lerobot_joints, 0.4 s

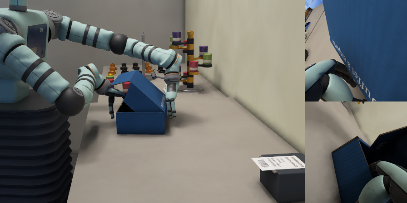R joints 55 18 -73 112 38 -104 88, 402 73 35, 23 -9 -97, 81 57 14, 72, tips 12 -3 104, 18 82 106, 3 82 105. L joints 77 29 -67 57 112 -72 -35, 600 60 42, 10 21 -97, -2 98 20, 36, tips 13 -15 105, 18 -63 106, 3 -63 105. Torso joints 227. Base. Camera 669 -1426 464, -9 96 -25, 100 9 -2
{"right_j1.pos": 55.3, "right_j2.pos": 17.7, "right_j3.pos": -72.6, "right_j4.pos": 111.6, "right_j5.pos": 37.5, "right_j6.pos": -103.7, "right_j7.pos": 88.3, "right_grip.pos": 89, "right_thumb_x.pos": 12.4, "right_thumb_y.pos": -3.2, "right_thumb_z.pos": 104.4, "right_index_x.pos": 17.8, "right_index_y.pos": 81.5, "right_index_z.pos": 105.6, "right_middle_x.pos": 3.4, "right_middle_y.pos": 81.6, "right_middle_z.pos": 105.0, "left_j1.pos": 76.7, "left_j2.pos": 28.6, "left_j3.pos": -66.5, "left_j4.pos": 56.5, "left_j5.pos": 111.5, "left_j6.pos": -72.2, "left_j7.pos": -34.9, "left_grip.pos": 44, "left_thumb_x.pos": 12.9, "left_thumb_y.pos": -15.1, "left_thumb_z.pos": 104.5, "left_index_x.pos": 18.1, "left_index_y.pos": -63.3, "left_index_z.pos": 105.7, "left_middle_x.pos": 3.3, "left_middle_y.pos": -63.5, "left_middle_z.pos": 105.4, "t1.pos": 226.8, "forward.pos": 0.0, "left.pos": 0.0, "turn_left.pos": 0.0}

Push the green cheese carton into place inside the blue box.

{"right_j1.pos": 55.1, "right_j2.pos": 17.6, "right_j3.pos": -72.9, "right_j4.pos": 111.1, "right_j5.pos": 37.0, "right_j6.pos": -103.1, "right_j7.pos": 88.3, "right_grip.pos": 89, "right_thumb_x.pos": 12.6, "right_thumb_y.pos": -2.6, "right_thumb_z.pos": 104.3, "right_index_x.pos": 17.8, "right_index_y.pos": 81.4, "right_index_z.pos": 105.7, "right_middle_x.pos": 3.2, "right_middle_y.pos": 81.6, "right_middle_z.pos": 105.2, "left_j1.pos": 76.6, "left_j2.pos": 29.0, "left_j3.pos": -66.7, "left_j4.pos": 57.5, "left_j5.pos": 111.3, "left_j6.pos": -72.0, "left_j7.pos": -34.3, "left_grip.pos": 44, "left_thumb_x.pos": 12.8, "left_thumb_y.pos": -15.0, "left_thumb_z.pos": 104.5, "left_index_x.pos": 18.2, "left_index_y.pos": -63.3, "left_index_z.pos": 105.8, "left_middle_x.pos": 3.3, "left_middle_y.pos": -63.1, "left_middle_z.pos": 105.3, "t1.pos": 226.8, "forward.pos": 0.0, "left.pos": 0.0, "turn_left.pos": 0.0}
